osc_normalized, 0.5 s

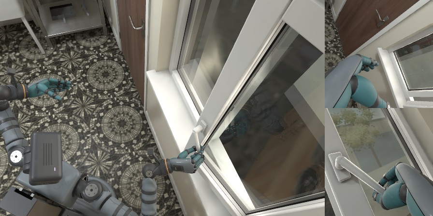R 367 -530 1226, 92 -37 -10, -26 -80 54, 0, tips 16 40 123, 17 53 124, 6 44 71, -10 40 63, -21 39 57. L 355 100 1224, 23 -95 -22, -86 -30 41, 96, tips 15 12 123, 21 -106 124, 4 -106 125, -13 -107 122, -28 -104 102. Camera -12 -456 2147, 46 13 -88, 41 -91 8

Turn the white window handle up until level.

[-0.124, -0.151, 0.169, -0.225, 0.128, 0.003, 0.90, -0.006, -0.063, 0.018, -0.008, 0.075, 0.017, 0.001, -0.002, 0.023, 0.001, -0.003, 0.019, -0.003, -0.003, 0.020, 0.006, 0.016, -0.003, 0.000, 0.000, 0.000, -1.00, 0.000, 0.000, 0.000, 0.000, 0.000, 0.000, 0.000, 0.000, 0.000, 0.000, 0.000, 0.000, 0.000, 0.000, 0.000]
